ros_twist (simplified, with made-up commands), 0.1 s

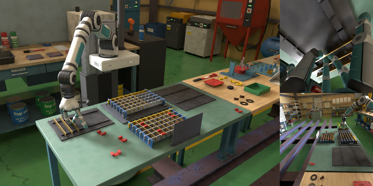R 484 -472 20, 0 0 -100, 0 -100 0, 2, tips 0 -9 146, 108 -35 134, 6 6 148, -6 7 148, -107 -35 134. Base. Camera 1586 -851 703, -73 55 -41, 59 81 3

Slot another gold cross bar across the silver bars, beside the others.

twist: {linear: {x: 0.001, y: 0.000, z: 0.043}, angular: {x: 0.00, y: 0.00, z: 0.00}}
gripper: {position: 0.000}
thumb: {thumb_x: 0.000, thumb_y: 0.000, thumb_z: 0.000}
index: {index_x: -0.010, index_y: 0.004, index_z: 0.008}
middle: {middle_x: 0.000, middle_y: 0.000, middle_z: 0.000}
ring: {ring_x: 0.000, ring_y: 0.000, ring_z: 0.000}
little: {little_x: 0.000, little_y: 0.000, little_z: 0.000}
cmd_vel: {linear: {x: 0.000, y: 0.000}, angular: {z: 0.00}}
